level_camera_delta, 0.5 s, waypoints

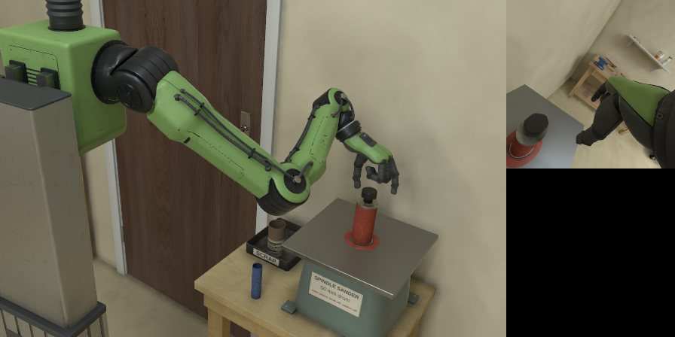R 317 613 1102, 12 99 -11, 83 -16 -53, 51, tips 15 2 125, 15 92 126, 6 43 74, -10 41 65. Base. Camera 1057, 2 46 89, 100 -4 0

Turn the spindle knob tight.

R496496468491497491501t500500500i500500500m500500500r500500500 B500500500
